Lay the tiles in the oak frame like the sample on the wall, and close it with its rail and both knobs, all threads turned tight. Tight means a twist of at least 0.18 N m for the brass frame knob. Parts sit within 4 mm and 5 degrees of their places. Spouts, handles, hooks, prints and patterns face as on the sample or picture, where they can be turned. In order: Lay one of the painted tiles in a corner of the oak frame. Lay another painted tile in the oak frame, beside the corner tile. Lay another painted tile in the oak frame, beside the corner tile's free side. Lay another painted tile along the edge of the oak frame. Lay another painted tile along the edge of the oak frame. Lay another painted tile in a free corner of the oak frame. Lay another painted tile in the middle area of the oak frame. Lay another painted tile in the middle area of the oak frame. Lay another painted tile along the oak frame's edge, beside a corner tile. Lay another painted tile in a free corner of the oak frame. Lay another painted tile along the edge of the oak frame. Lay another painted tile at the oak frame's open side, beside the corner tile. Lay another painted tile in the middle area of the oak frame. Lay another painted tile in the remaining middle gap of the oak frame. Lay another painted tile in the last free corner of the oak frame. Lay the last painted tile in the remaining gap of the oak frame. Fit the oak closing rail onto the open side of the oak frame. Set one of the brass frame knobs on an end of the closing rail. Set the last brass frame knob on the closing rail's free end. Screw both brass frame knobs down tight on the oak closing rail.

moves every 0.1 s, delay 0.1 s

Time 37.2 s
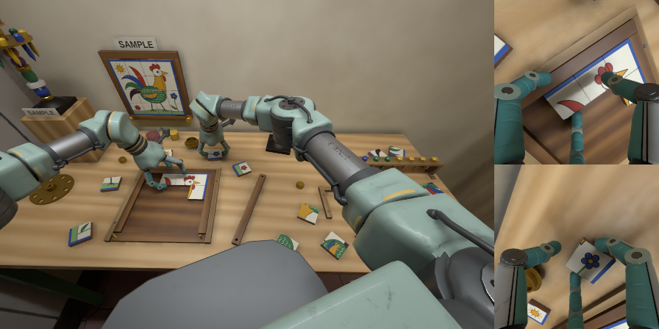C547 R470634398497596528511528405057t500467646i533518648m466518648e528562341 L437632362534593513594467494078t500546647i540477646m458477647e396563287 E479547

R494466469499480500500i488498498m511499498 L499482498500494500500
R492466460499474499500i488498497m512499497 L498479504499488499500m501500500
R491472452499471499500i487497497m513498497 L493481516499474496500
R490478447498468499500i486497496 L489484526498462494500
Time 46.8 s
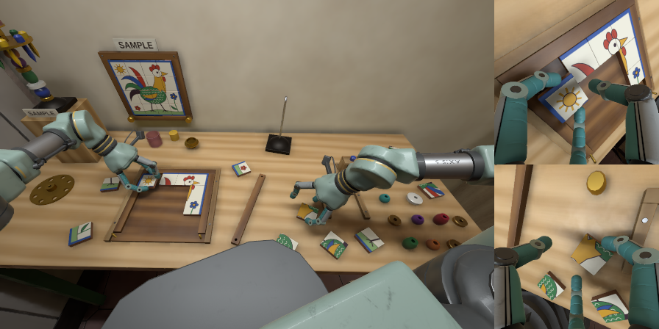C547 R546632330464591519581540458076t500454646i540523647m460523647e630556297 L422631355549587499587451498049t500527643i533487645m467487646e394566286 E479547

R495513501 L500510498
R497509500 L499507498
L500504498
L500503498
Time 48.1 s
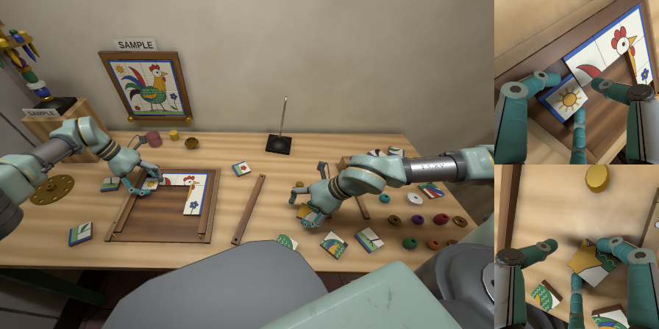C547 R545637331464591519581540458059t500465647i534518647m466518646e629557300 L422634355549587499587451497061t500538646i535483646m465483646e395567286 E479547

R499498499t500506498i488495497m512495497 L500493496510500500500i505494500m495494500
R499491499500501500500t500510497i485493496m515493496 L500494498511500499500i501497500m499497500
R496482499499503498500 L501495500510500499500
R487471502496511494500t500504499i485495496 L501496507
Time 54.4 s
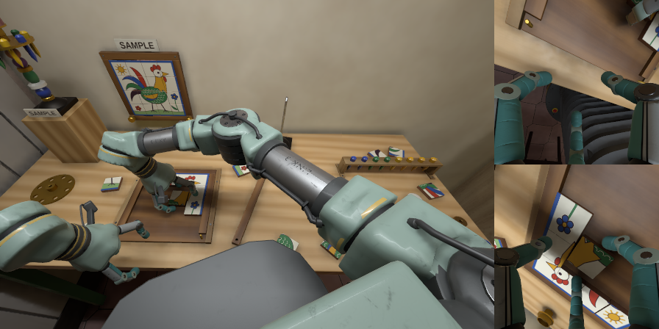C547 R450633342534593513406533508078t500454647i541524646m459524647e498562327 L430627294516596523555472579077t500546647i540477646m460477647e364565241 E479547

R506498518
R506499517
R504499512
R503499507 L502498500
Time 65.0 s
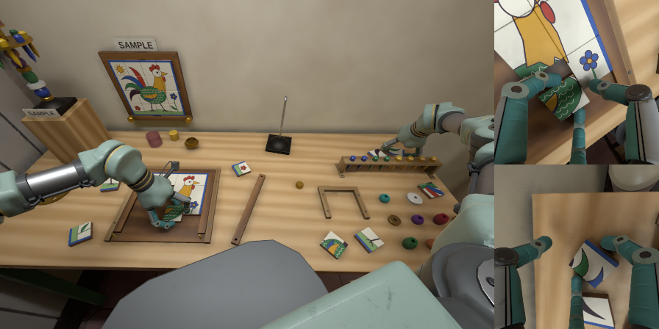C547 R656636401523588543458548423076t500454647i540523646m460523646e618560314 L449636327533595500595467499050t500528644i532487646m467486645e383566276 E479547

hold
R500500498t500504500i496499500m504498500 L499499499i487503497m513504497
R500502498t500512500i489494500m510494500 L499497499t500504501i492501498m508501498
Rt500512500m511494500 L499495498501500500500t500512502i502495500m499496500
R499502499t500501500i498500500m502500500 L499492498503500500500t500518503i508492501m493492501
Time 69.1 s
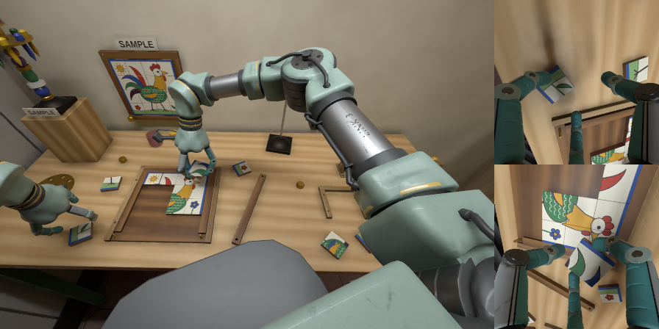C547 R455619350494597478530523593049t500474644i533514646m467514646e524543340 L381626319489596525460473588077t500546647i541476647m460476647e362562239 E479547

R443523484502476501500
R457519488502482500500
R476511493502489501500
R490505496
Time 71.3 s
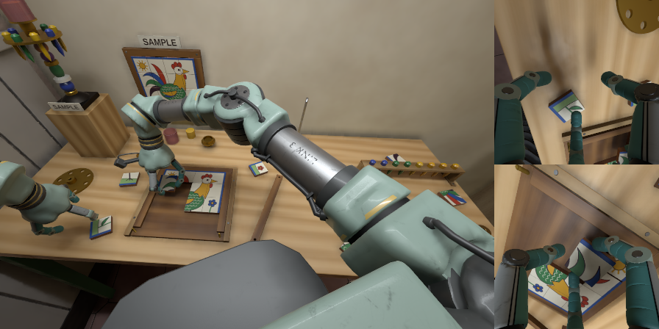C547 R439627345500598479506521598049t500474644i533513646m467514646e505551330 L383627320490596525460473588077t500546647i541476647m460476647e366562240 E479547

hold
hold
hold
hold
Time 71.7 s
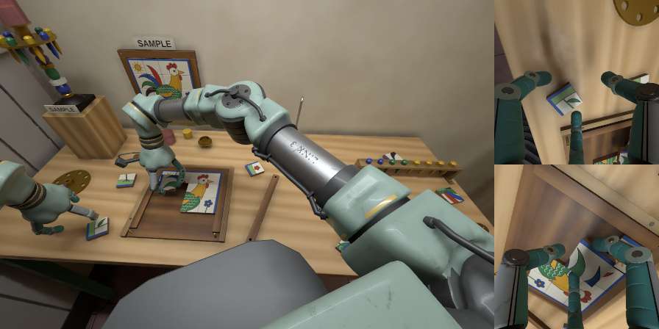C547 R437627345499598479506521598049t500474644i533513646m467514646e501552330 L382626320489596525460473588077t500546647i541476647m460476647e362562239 E479547

hold
hold
hold
R502498499
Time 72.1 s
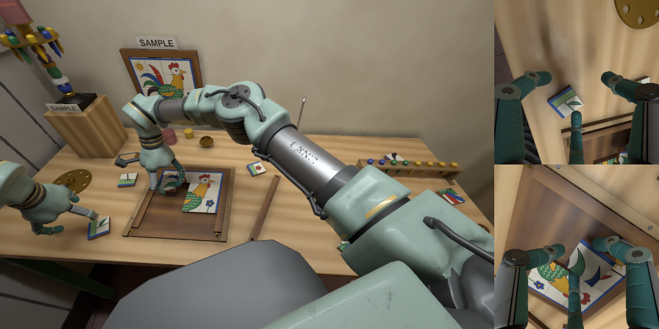C547 R438627345499598479506521598049t500474644i533513646m467514646e502551330 L382626320489596525461473588077t500546647i541476647m460476647e363562240 E479547

hold
hold
hold
hold
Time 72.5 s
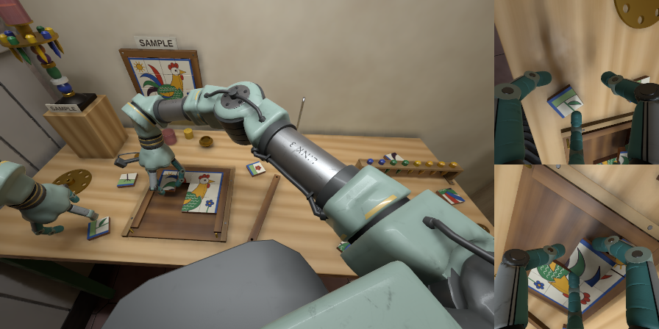C547 R438627345499598479506521598049t500474644i533513646m467514646e501552330 L382626320489596525460473588077t500546647i541476647m460476647e363562240 E479547

R501502497498500500500t500498500i488499497m512498497
R498505496497499500500t500499500i486498497m514497497
R497508496497499500500t500500499i486497496m515497496
R499509497t500501500
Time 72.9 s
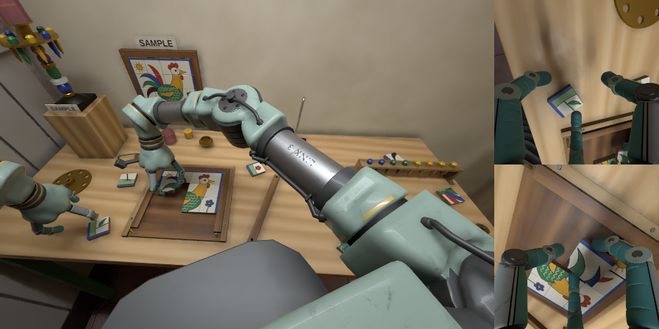C547 R436628345499597477505523597050t500473644i533513646m467514646e499554328 L382626320489596525461473588077t500546647i541476647m460476647e363562240 E479547

R501510498
R503511498
R503510499
R502508499
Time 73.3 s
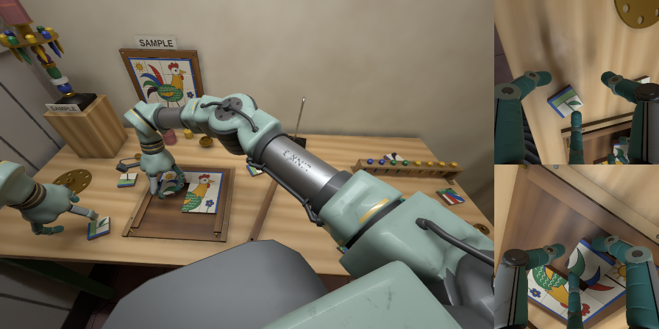C547 R436632344499597476505524597049t500473644i533513645m467514646e498557328 L382626320489596525460473588077t500546647i541476647m460476647e363562240 E479547

R502506499
R502505499
R502503500
R502502500
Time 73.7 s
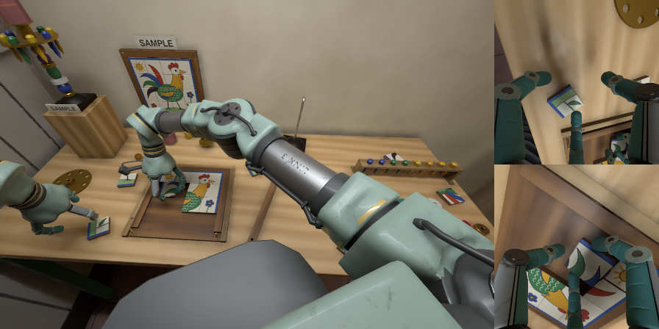C547 R436635345499597476505524597049t500473644i533513645m467514646e498559327 L382626320489596525461473588077t500546647i541476647m460476647e363562240 E479547

R502501499
hold
hold
R502498498i487496497m513496497 L511497499
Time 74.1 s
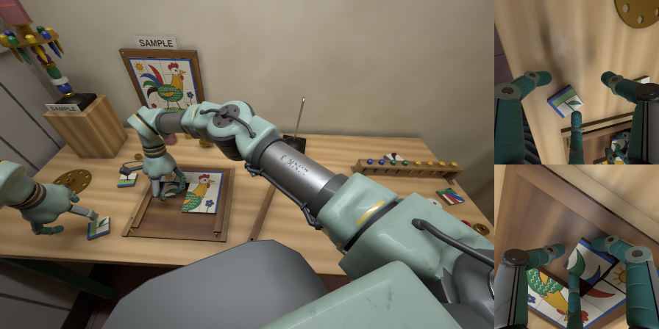C547 R436635345499597476505524597049t500473644i533512645m467513645e497559327 L382626320489596525461473588077t500546647i541476647m460476647e363562240 E479547

R502497498t500495501i492499498m508499498 L521497499
R502494498500500501500t500487503i501505501m499504501 L528502499
R503492498500500503500t500481502i508509501m492508501 L526507499
R504491498500500506500t500485502i509509501m492509501 L517508499
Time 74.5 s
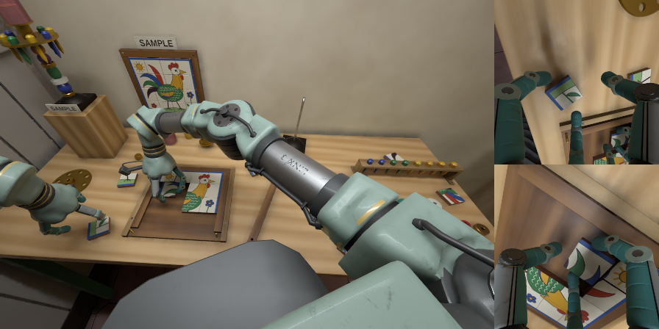C547 R436634345498597476504524597060t500462646i535516646m465516646e498558328 L389627320489596525460472588077t500546647i541476647m460476647e364563242 E479547

R504492497500500510500i507509501m493509501 L509504499
R502494496500500511500i502505500m497505500
R499495496500500511500t500499500m500502500
R493496497i499500500
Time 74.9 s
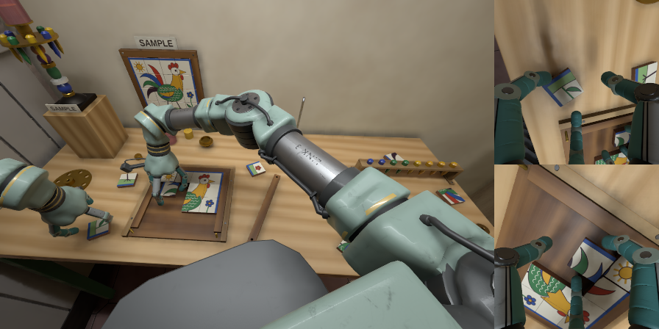C547 R436633344487596476502524597077t500454647i541523647m459524647e507556333 L391628319489596525461473588077t500546647i541476647m460476647e364564243 E479547

R487498498
R484498499
R485499500
R490498500
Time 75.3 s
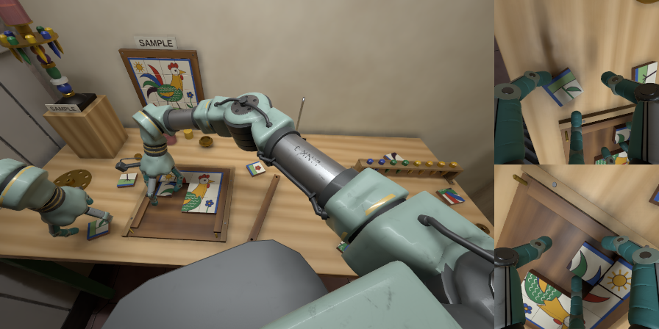C547 R431632344485596476501524597077t500454647i540523647m459523647e503558331 L391629319489596525460473588077t500546647i541476647m460476647e364564243 E479547

R494498500
hold
R501496499
R504492498m502500500
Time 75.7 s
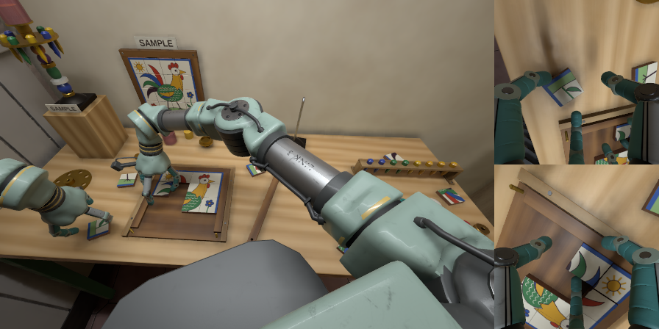C547 R429632344485596476501524597078t500454647i540523647m458523647e500558329 L391628319489596525460473588077t500546647i541476647m460476647e364564243 E479547

R507486499501501500500m503500500
R512482502500504500500
R520479505500508500500m501500500
R535479513498518500500
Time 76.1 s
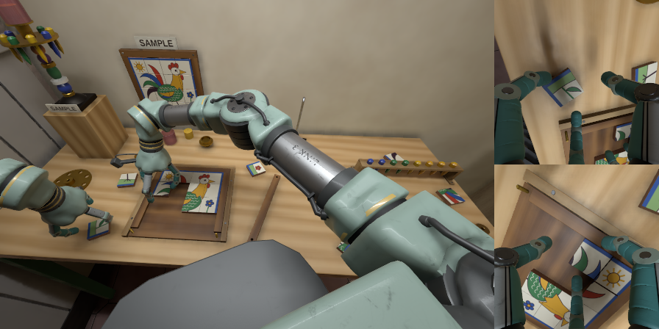C547 R432627345484596477505524597076t500454647i540523647m460524647e506554332 L391629319489596525460473588077t500546647i541476647m460476647e364564243 E479547

R550479520498527499500m499500500
R562480526497537499500
R567481527497541499500
R569483527496545500500
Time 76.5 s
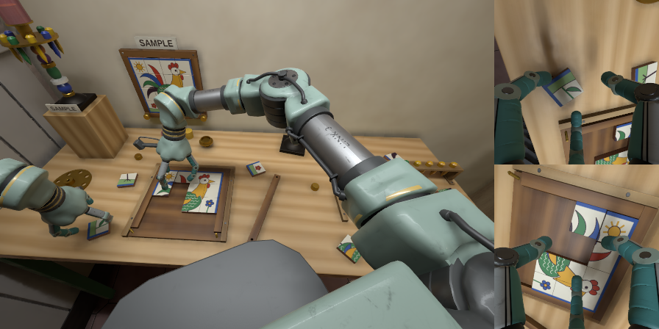C547 R450621353477596482540526588077t500454647i540523647m460523647e529548342 L391628319489596525461473588077t500546647i541476647m460476647e364564243 E479547

R570485526495547500500
R571487526495550501500
R573490525495551501500
R574492524496552501500
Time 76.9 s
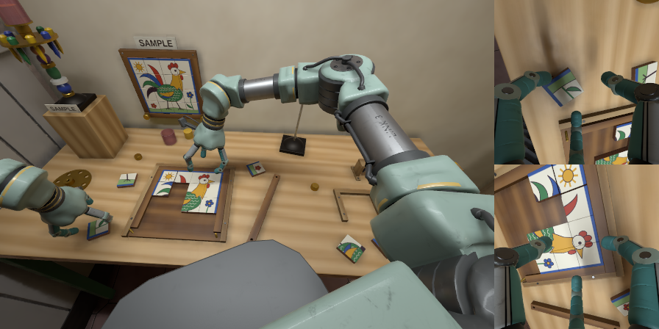C547 R473617363469595493581530551077t500454647i540523647m460523647e557544344 L391628319489596525461473588077t500546647i541476647m460476647e364564243 E479547

R576493523496553502500
R577494522496553503500
R578495522497553503500
R579496521497553503500e561498476
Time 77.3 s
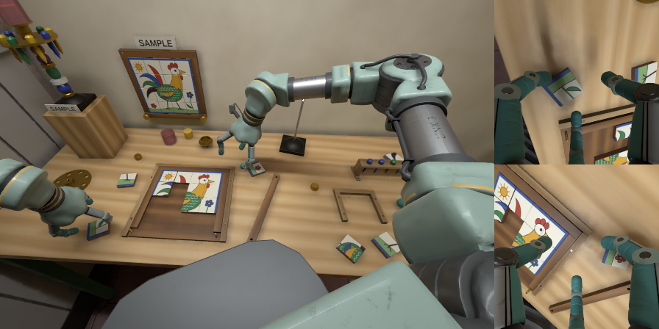C547 R499615371466594509594534493077t500454647i540523647m460523647e582543338 L391628319489596525461473588077t500546647i541476647m460476647e363564243 E479547

R579497520498552504500
R581497519499550504500
R581498517500548504500
R582498516500546503500
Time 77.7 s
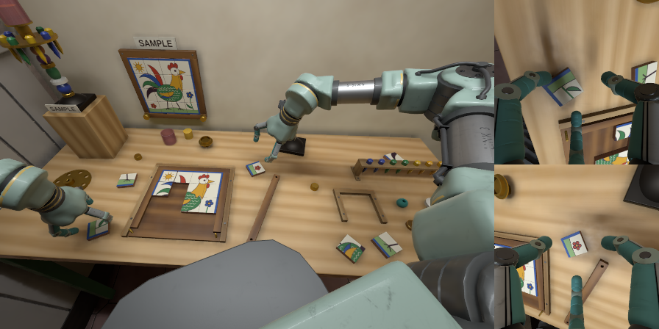C547 R527614379473593526572538442077t500454647i540523647m460523647e602544328 L390628319489596525461473588077t500546647i541476647m460476647e363564243 E479547

R582499515500543503500
R582499515501537503500
R581500513501530502500
R580500512501519501500
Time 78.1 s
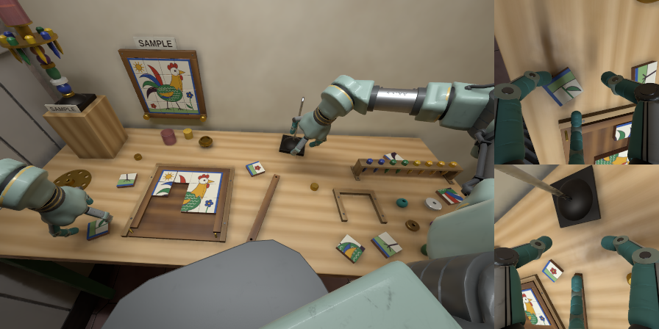C547 R555614384484591537537540416077t500454647i540523647m460523647e616547316 L390628320489596525461473588077t500546647i541476647m460476647e363564243 E479547

R579501511e526505469
R578502510
R578503509
R578504508
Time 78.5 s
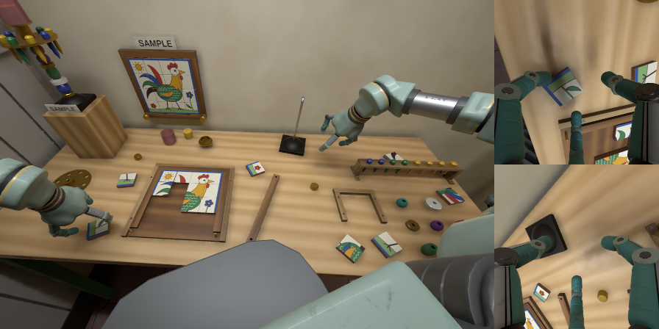C547 R582615388486591538530541414077t500454647i540523647m460523647e625549306 L390628320489596525461473588077t500546647i541476647m460476647e363564243 E479547

R578506507
R578507506
R577510504
R577513501
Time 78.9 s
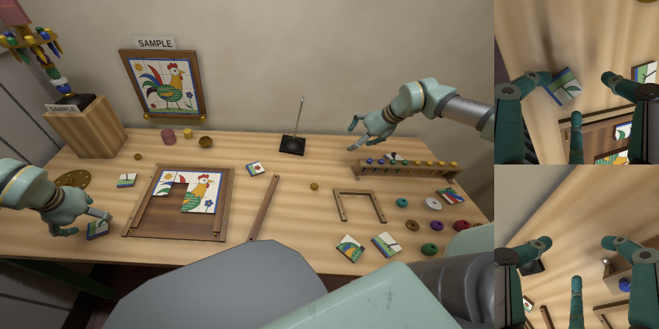C547 R609618391486591538530541414077t500454647i540523647m460523647e629552300 L390628320489596525461473588077t500546647i541476647m460476647e363564243 E479547

R576515499
R575517498
R571517497
R559515497
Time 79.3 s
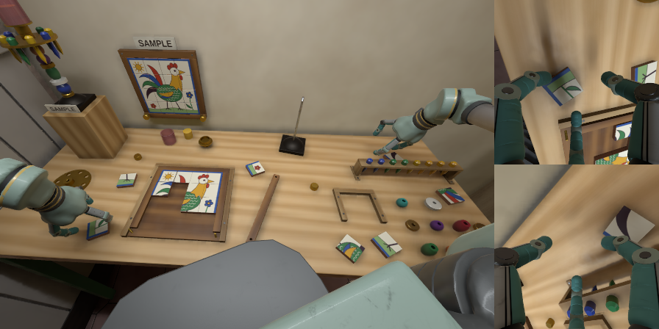C547 R634625391486591538529541414077t500454647i540523647m460523647e628554301 L390628320489596525461472588077t500546647i541476647m460476647e363564243 E479547

R545510498
R526505499
hold
hold
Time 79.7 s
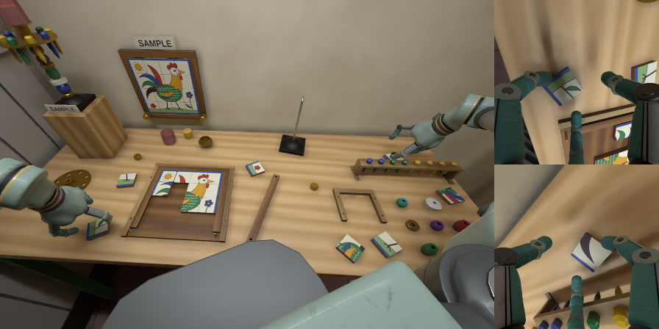C547 R646628390486591538530541414077t500454647i540523647m460523647e625556306 L390628320489596525461473588077t500546647i541476647m460476647e363564243 E479547

R500497498
hold
hold
hold
R498498498
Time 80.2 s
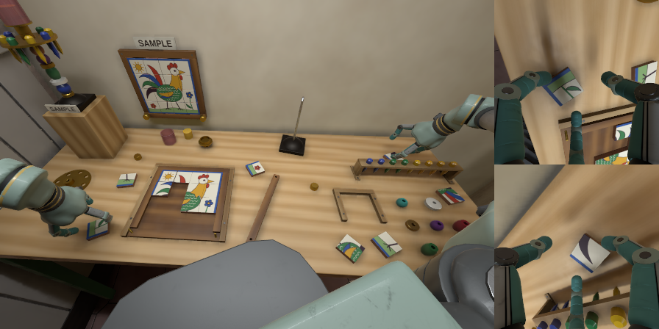C547 R647628390487591539530541414077t500454647i540523647m460523647e625556306 L390628320489596525461473588077t500546647i541476647m460476647e363564243 E479547

R497498498 L499499499
hold
hold
hold
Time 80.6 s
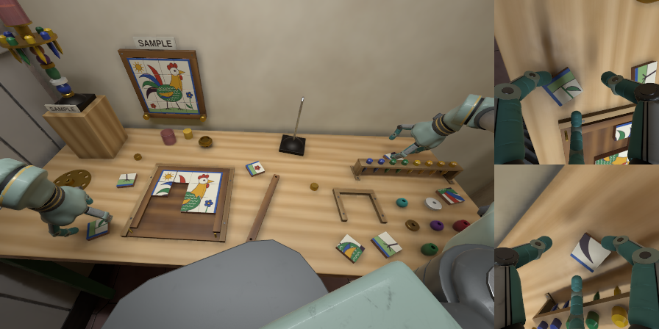C547 R646628390487591539530541414077t500454647i540523647m460523647e625556305 L390628320489596525461473588077t500546647i541476647m460476647e363564243 E479547

L498506500
L498513501
L498519502
L498518502
L498514502
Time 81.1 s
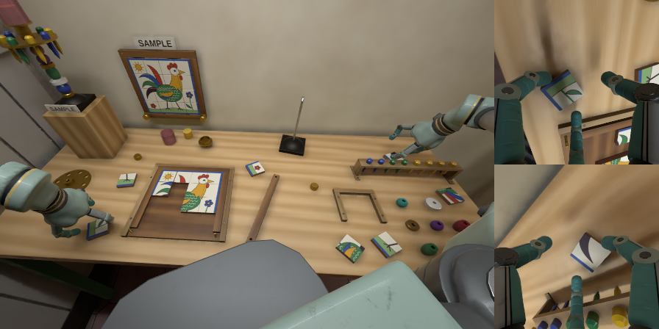C547 R646628390487591539530541414077t500454647i540523647m460523647e625556305 L390633320489596525461473588077t500546647i541476647m460476647e364567244 E479547

L499509501
L499505500
hold
hold
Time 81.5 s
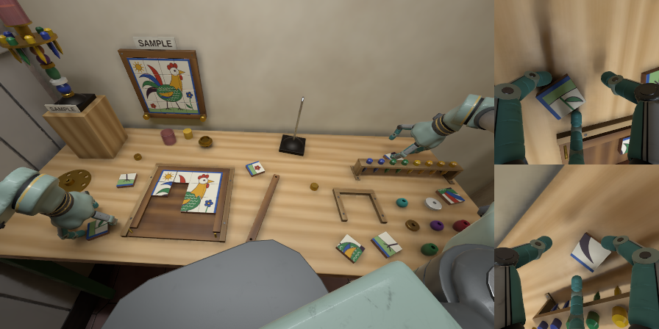C547 R646628390487591539530541414077t500454647i540523647m460523647e625556305 L389636321489596525461473588077t500546647i541476647m460476647e364569244 E479547

hold
Lt500492500i493504500m507505500
L499501499t500488500i490506500m510506500
Lt500488500i490506500m510506500
L500501499t500498499i497502499m503502499
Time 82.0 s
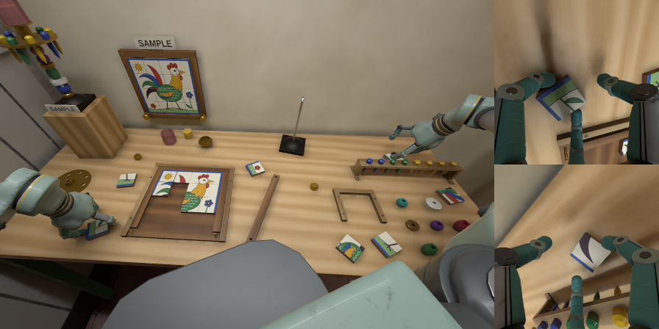C547 R646628390487591539530541414077t500454647i540523647m460523647e625556305 L389637321489596525461473588060t500536647i534481647m466481647e364569244 E479547

Lt500498498i493503498m506503498
L500498499t500494497i488506496m512506496
L501488499500498500500t500491498i485507496m515507496
L505476499500496500500
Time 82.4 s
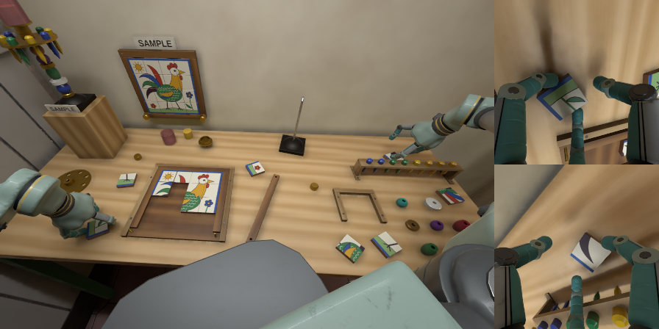C547 R646628390487591538530541414077t500454647i540523647m460523647e626556305 L389636321489596525460473588053t500531644i533484646m467485646e364569244 E479547

L520462498500490499500
L537456497499483499500
L554458496499477499500
L564467496499473499500
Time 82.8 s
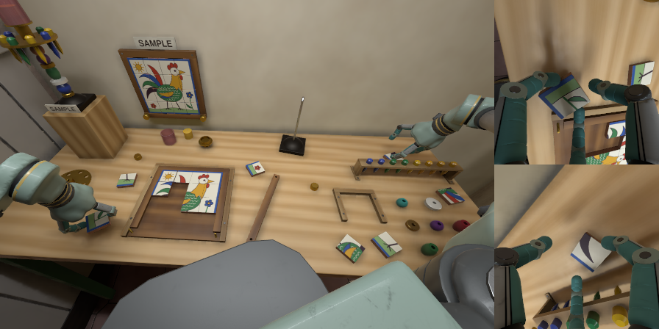C547 R646628390487591539530541414077t500454647i540523647m460523647e626556305 L399623321486596522446474580050t500527644i533486646m468486646e366563251 E479547

L570478494498471499500
L573486494498469498500e538495561
L575493493498468498500e544493562
L575499493499468498500e550495560
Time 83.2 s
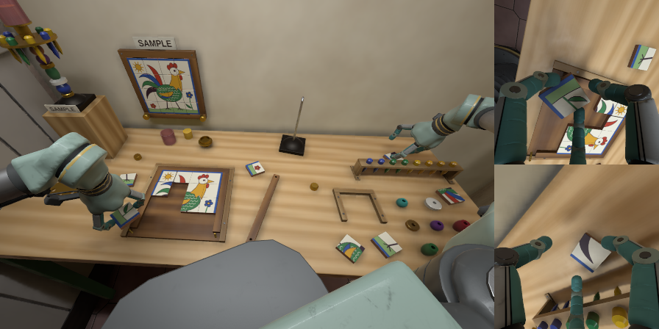C547 R646628390487591538530541414077t500454647i540523647m460523647e625556305 L424617318480597514421476556050t500527644i533486646m468486646e377560270 E479547

L576504492499468498500e554500556
L574510492499469498500e557503551
L571519493499471498500e557509544
L565526494500474498500e555515536
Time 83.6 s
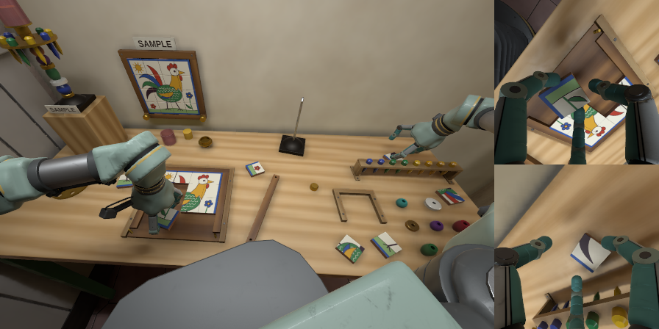C547 R646628390487591539530541414077t500454647i540523647m460523647e625556305 L449621316478597505406478525050t500527644i533486646m468486646e396561288 E479547

L553526495500480498500
L538522495500486498500
L521514496500492499500e519512508
hold
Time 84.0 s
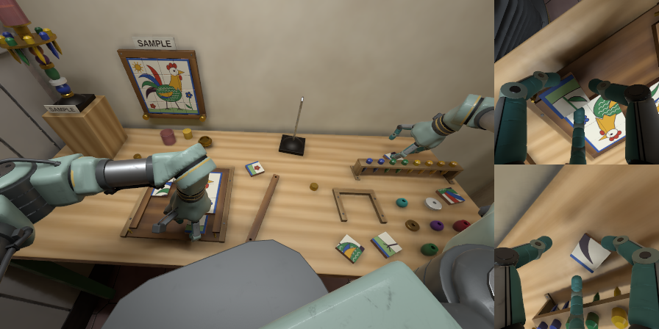C547 R646628390487591538530541414077t500454647i540523647m460523647e625556304 L464629314479598501402479506050t500527644i533486646m468486646e408567295 E479547

hold
hold
hold
R498501500497501499500 L499502499500502499500
R496504502495501498500 L499505500500504498500
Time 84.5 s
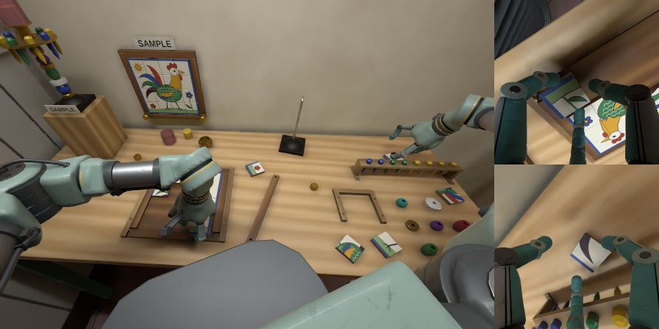C547 R646628390487591539530541414077t500454647i540523647m460523647e625556305 L465630314479598501402479505050t500527644i533486646m468486646e409567295 E479547

R495508503495501498500 L498509500
R496510503 L498511500
R497513502 L499510499
R498514502 L500508498
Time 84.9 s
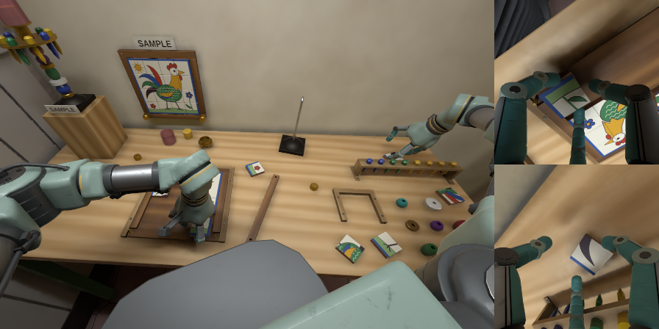C547 R645631391489593534530536411077t500454647i540523647m460523647e621558310 L465633315481598501402481508050t500527644i533486646m468486646e408570294 E479547

R498512501 L501505498
R498508501 L500503499
R498503500 L500501499
hold
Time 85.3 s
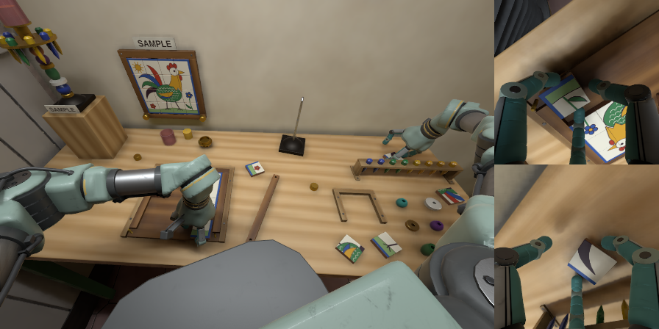C547 R645636392489593534529536411077t500454647i540523647m460523647e619561313 L465635315481598501402481508050t500527644i533486646m468486646e409571294 E479547

hold
hold
R498500499t500504500i496498500m504498500 L500497499i487504497m513503497
R498501499t500512500i490494500m510494500 L500496499t500505500i492501498m508501498
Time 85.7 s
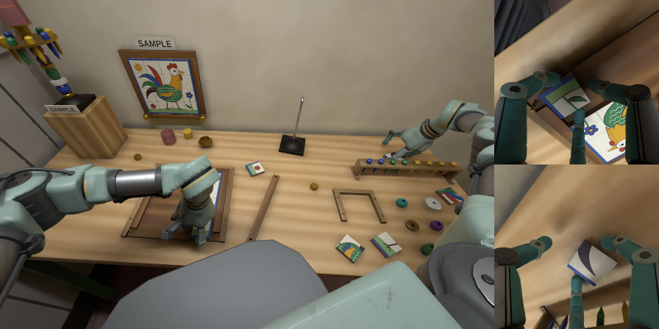C547 R645636393489593534529536411076t500454647i540523647m460523646e618561313 L465636315481598501402481508050t500527644i533486646m468486646e409571294 E479547

Rt500512500i490494500 L500495499501500499500t500513502i501496500m499496500
R498501498t500504500i497499500m504499500 L500494499503500499500t500518502i507492501m492492501
Rt500502499i495498499m505498499 L499493498507500499500i507492501m492491501e495493499
R498497498t500505498i490496497m510496497 L497493497511500499500t500508501i506492501m493492501e493488499
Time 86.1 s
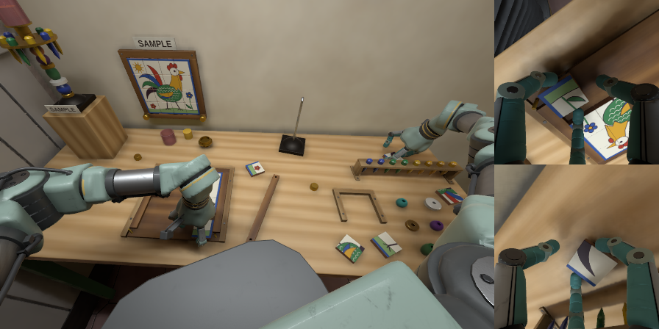C547 R645636393489593534530536411060t500463647i534518646m466518646e618561313 L465634315482598504402482507070t500543646i538480646m462480646e408570294 E479547

R496488498t500511497i484493496m515493496e502491499 L495494498512500499500i502496500m497496500e490487498
R492477498i485493496m515493496 L495495501511500499500e492489498
R478469497500501500500t500505498 L496496506e496489500
R462469496 L498498510504500500500e503490503
